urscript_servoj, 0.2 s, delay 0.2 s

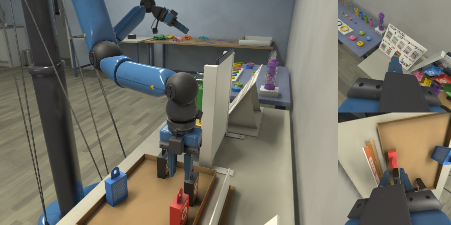R joints 54 18 73 0 -91 64, 356 -593 909, 0 -1 -100, -89 46 0, 30. L joints -3 -9 141 0 -75 5, 511 194 1196, 84 -4 -54, 0 -100 8, 0. Torso joints 833. Base. Camera 258 -1136 1301, 12 92 -38, 99 -13 0
servoj([0.9368, 0.3154, 1.2774, -0.0042, -1.5876, 1.1142]) # right
rq_move(174) # right
servoj([-0.0477, -0.1494, 2.4524, 0.0038, -1.3044, 0.0872]) # left
rq_move(255) # left
set_torso([0.833])
set_base([0.000, 0.000, 0.0000])

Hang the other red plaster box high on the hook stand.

servoj([0.9588, 0.3607, 1.1670, -0.0021, -1.5266, 1.1485]) # right
servoj([-0.0481, -0.1498, 2.4526, 0.0027, -1.3043, 0.0878]) # left
rq_move(254) # left
